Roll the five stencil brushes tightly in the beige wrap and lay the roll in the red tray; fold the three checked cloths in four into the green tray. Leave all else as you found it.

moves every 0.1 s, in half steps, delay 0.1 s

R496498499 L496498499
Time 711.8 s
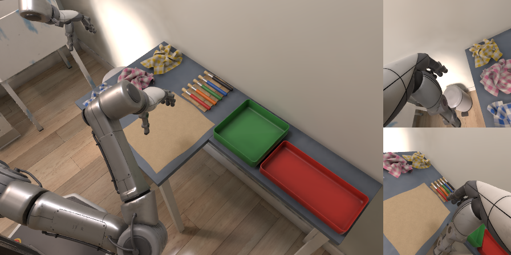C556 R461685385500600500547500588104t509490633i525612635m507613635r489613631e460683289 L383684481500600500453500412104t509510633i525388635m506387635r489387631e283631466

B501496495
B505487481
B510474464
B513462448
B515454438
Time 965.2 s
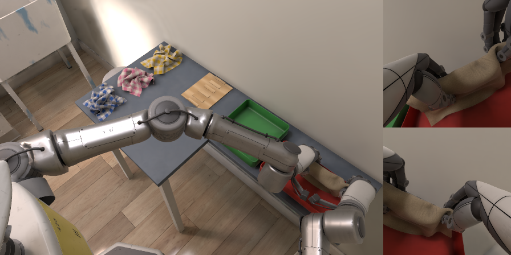C556 R606724335517592536571463560000t518548632i524564636m507563635r489558632e538692223 L585730358537592515437537431018t516467634i525433636m506434635r489433632e473661362

Rt501515494
R497498501t501515494 L496498500
Rt501515494
Rt501515493
Rt501515493
Rt501515493
R498496499501500498500t501515494 L496496500501500498500
R498494499501500496500t501515494 L496494500503500497500
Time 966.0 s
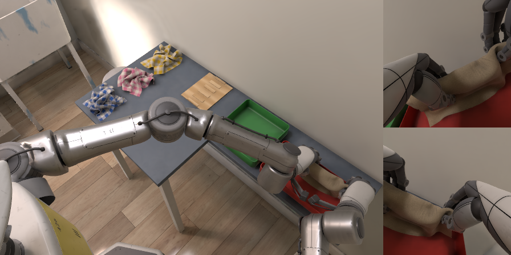C556 R606725335517592536571463560000t518548632i524564636m507563635r489558632e537693223 L585731358537592515437537432018t516467634i525433636m506434635r489433632e473661362

R497494501504500495500t501515494 L497492501504498495500
R497492501507500494500t501515493 L498490499505498493500
R497492501507502492500t501515493 L498488499507498492500
R497490501507502492500t501515493r500499500 L498486499509498493500
R497490503509502493500t501515494 L497486501509498493500
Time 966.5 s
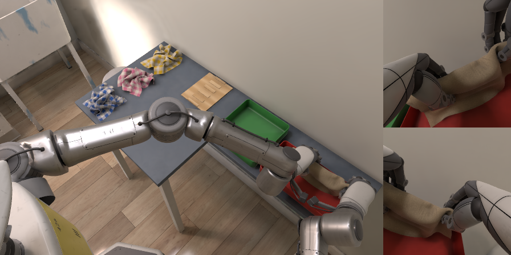C556 R607724335522589540570457558000t518548632i524564636m507563635r489558632e536697222 L585729358541589520440543433018t516467634i525433636m506434635r489433632e474660361

R497490501510502491500t501515494 L497486501507500492500
R497494501507502492500t501515494e490518503 L497488501507500492500e506496485
R497494501505502493500t501515493 L497492501505498493500e507492481
R497496501t501515493 L496494499503498497500
Rt501515493
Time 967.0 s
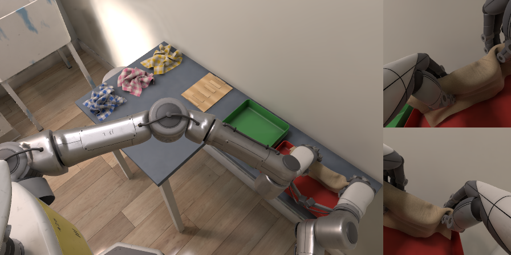C556 R607722336528585545568450554000t518548632i524564636m507563635r489557632e534701222 L586727359546585525444550435018t516467634i525433636m506434635r489433632e475658359

Rt501515494
Rt501515494
Rt501515494
Rt501515494
Rt501515493
Rt501515493
Rt501515493
R496498499t501515494 L496498500
R494500498t501515494 L494500500
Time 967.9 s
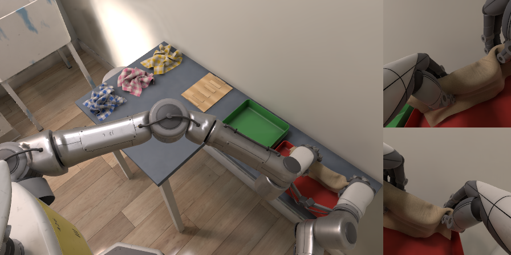C556 R607722336528585545568449554000t518548632i524564636m507563635r489557632e534701222 L586727359546585526444551435018t516467634i525433636m506434635r489433632e475658359

R493500497t501515494 L493500497
R493502497t501515493 L493500495
R493502495t501515493 L493500495
R493504495t501515493 L491502495
R491504495t501515494 L489502494
